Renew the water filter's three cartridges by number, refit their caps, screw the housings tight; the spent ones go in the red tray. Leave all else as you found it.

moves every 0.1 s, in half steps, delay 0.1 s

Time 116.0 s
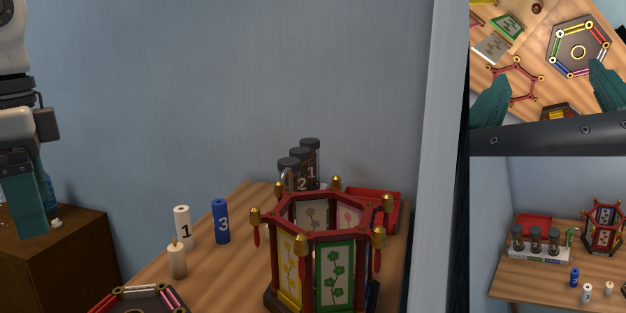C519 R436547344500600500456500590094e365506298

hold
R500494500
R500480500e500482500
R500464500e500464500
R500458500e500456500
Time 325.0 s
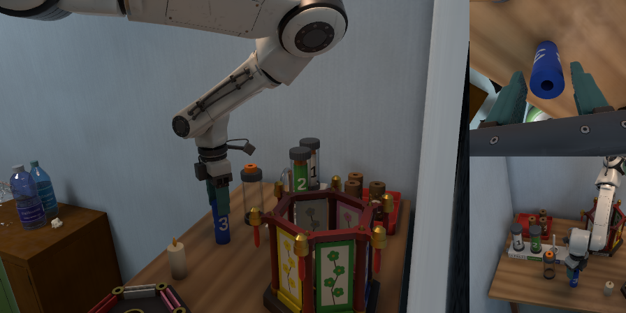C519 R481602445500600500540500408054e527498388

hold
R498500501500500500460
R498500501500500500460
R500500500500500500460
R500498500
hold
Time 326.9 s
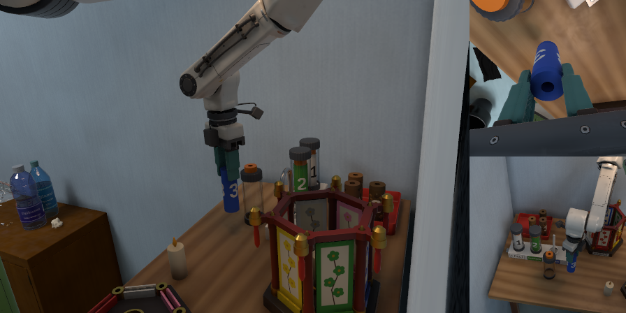C519 R493577447500600500561500421034e530469385

R581432516500470500500
R580432518500468500500
R580432518500468500500
R579434516500470500500e494468477
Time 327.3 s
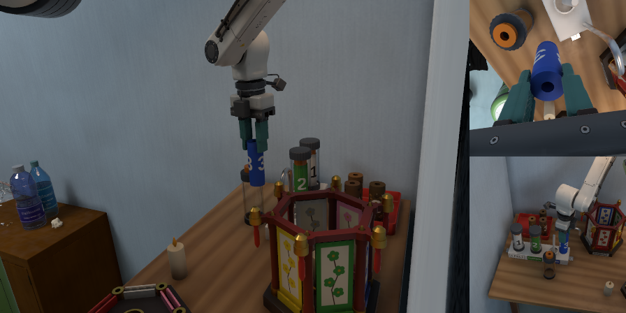C519 R510563451500600500577500437034e528455381

R575442515500472500500e499492473
R559466512500472500500e501504485
R540492508499476498500e503512497
R523514505499482498500e504518505
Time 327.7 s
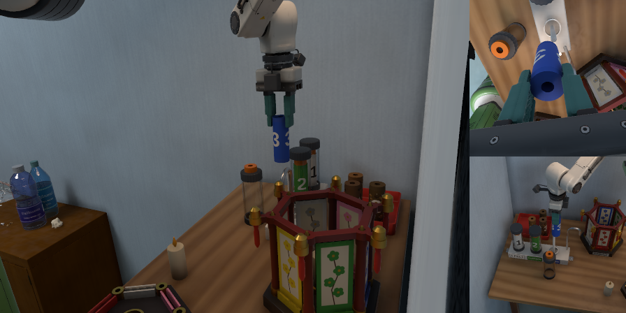C519 R525553454499600500589501454034e528455377

R509524501500486500500e504518505
R502518499
hold
hold
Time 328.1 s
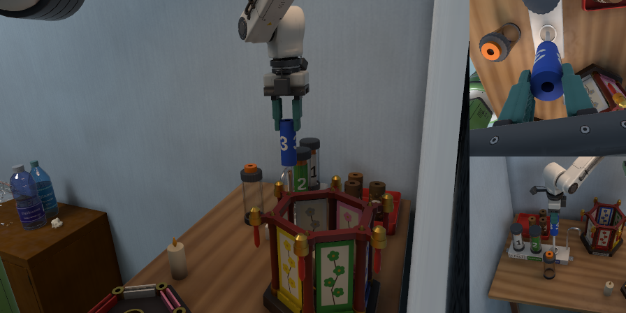C519 R527557454500600500592500461034e529457378

hold
R498508501
R498520501
R500528500
R500530500
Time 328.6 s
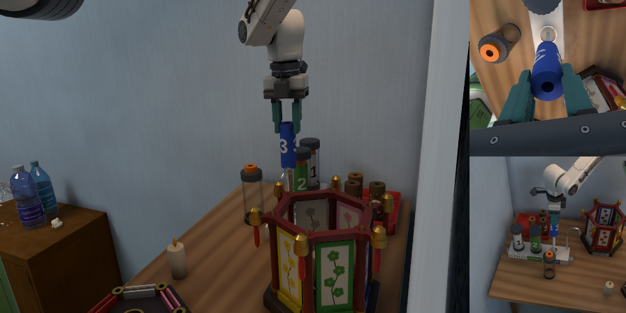C519 R526560454500600500592500461034e529460379

R500536500
R497548499e503528509
R499564498
R499572498
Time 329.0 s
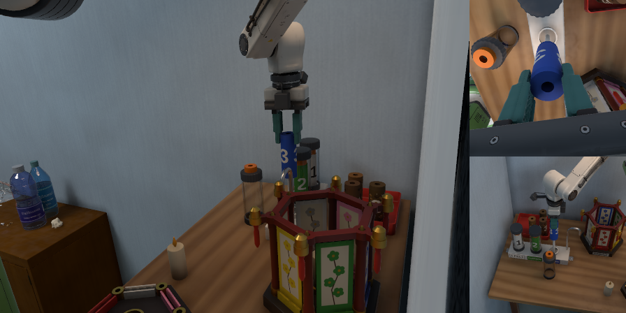C519 R527567454500600500592500461034e530466380

R499578498
R497578499e501552515
R497574499
R497566499
